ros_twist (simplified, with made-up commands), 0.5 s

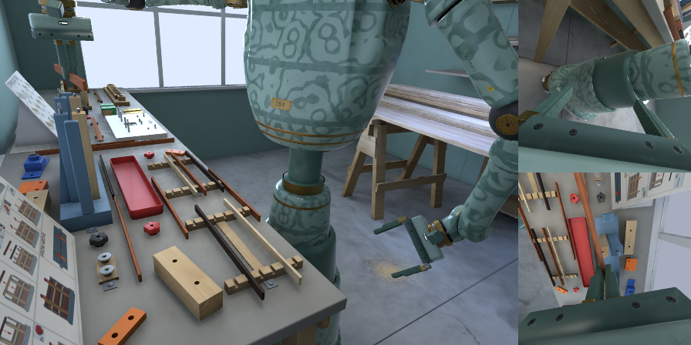R 457 -377 1160, 0 -4 -100, 98 -21 1, 5. L -7 276 738, 30 -72 -62, -45 -68 58, 110. Base. Camera 768 444 1258, -72 -58 -39, -64 77 4

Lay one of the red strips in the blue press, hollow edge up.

right_twist: {linear: {x: -0.016, y: -0.126, z: -0.058}, angular: {x: 0.08, y: 0.00, z: -0.24}}
right_gripper: {position: 0.000}
left_twist: {linear: {x: 0.000, y: 0.000, z: 0.000}, angular: {x: 0.00, y: 0.00, z: 0.00}}
left_gripper: {position: 0.110}
cmd_vel: {linear: {x: 0.000, y: 0.000}, angular: {z: 0.000}}
